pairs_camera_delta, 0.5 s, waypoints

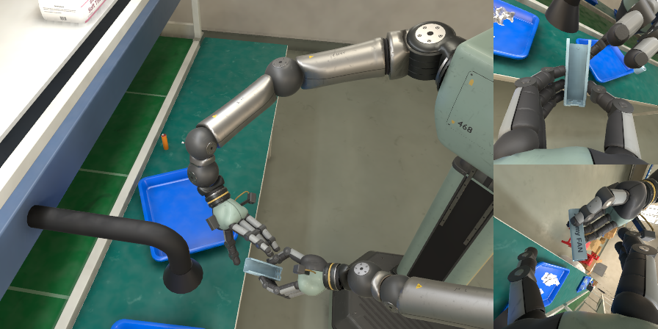R 10 220 1008, 50 87 -1, 54 -32 -78, 126, tips 0 -73 146, 23 71 147, 0 71 147, -23 102 130. L 61 262 1015, -83 7 55, 18 -90 39, 27, tips 0 23 145, 23 -22 147, 0 -22 147, -23 -21 147. Camera 1081, 1 -68 -73

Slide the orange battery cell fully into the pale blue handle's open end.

R: position x=-57 y=-63 z=+74 rotation rx=+2.8 ry=-24.0 rz=+6.0 grip=-34 thumb thumb_x=+0 thumb_y=+16 thumb_z=+0 index index_x=+0 index_y=-21 index_z=+0 middle middle_x=+0 middle_y=-21 middle_z=+0 ring ring_x=+0 ring_y=+0 ring_z=+0 | L: position x=+0 y=+0 z=+0 grip=-15 thumb thumb_x=+0 thumb_y=-42 thumb_z=-27 index index_x=+0 index_y=+28 index_z=-11 middle middle_x=+0 middle_y=+28 middle_z=-12 ring ring_x=+0 ring_y=+27 ring_z=-11
